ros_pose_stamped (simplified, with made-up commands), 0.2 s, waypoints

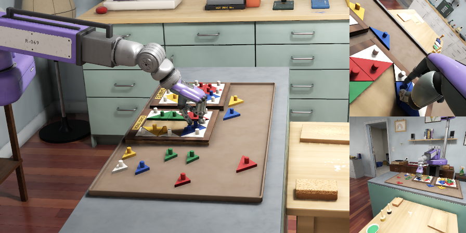R 677 -184 44, 0 0 -100, 100 -5 0, 0, tips 15 35 122, 15 66 123, 7 33 73, -8 29 68, -17 31 59. Base. Camera 631 -1771 688, -1 93 -37, 100 -2 -6
pose: {position: {x: 0.6770, y: -0.1842, z: 0.0437}, orientation: {x: -0.725, y: -0.689, z: 0.001, w: 0.001}}
gripper: {position: 0.0000}
thumb: {thumb_x: 0.0149, thumb_y: 0.0351, thumb_z: 0.1221}
index: {index_x: 0.0155, index_y: 0.0658, index_z: 0.1227}
middle: {middle_x: 0.0073, middle_y: 0.0327, middle_z: 0.0734}
ring: {ring_x: -0.0078, ring_y: 0.0288, ring_z: 0.0677}
little: {little_x: -0.0170, little_y: 0.0306, little_z: 0.0591}
base: {forward: 0.0000, left: 0.0000, turn_left: 0.000}

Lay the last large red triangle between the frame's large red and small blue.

pose: {position: {x: 0.6780, y: -0.1850, z: 0.0582}, orientation: {x: -0.726, y: -0.687, z: 0.001, w: 0.001}}
gripper: {position: 0.0063}
thumb: {thumb_x: 0.0149, thumb_y: 0.0292, thumb_z: 0.1221}
index: {index_x: 0.0145, index_y: 0.0671, index_z: 0.1227}
middle: {middle_x: 0.0064, middle_y: 0.0347, middle_z: 0.0830}
ring: {ring_x: -0.0088, ring_y: 0.0298, ring_z: 0.0740}
little: {little_x: -0.0173, little_y: 0.0311, little_z: 0.0633}
base: {forward: 0.0001, left: 0.0001, turn_left: 0.000}
